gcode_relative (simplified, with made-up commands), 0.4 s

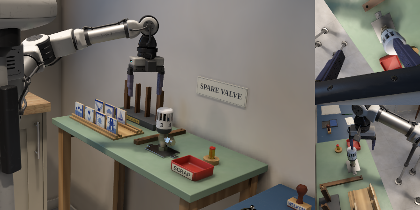R 754 -129 212, -1 -1 -100, 80 -60 0, 96. Camera -400 -751 521, 87 43 -26, 46 -89 6

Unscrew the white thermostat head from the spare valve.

G91 G1 X23.2 Y-52.3 Z0.6 A0.1 B-0.4 C-19.0 S96.0
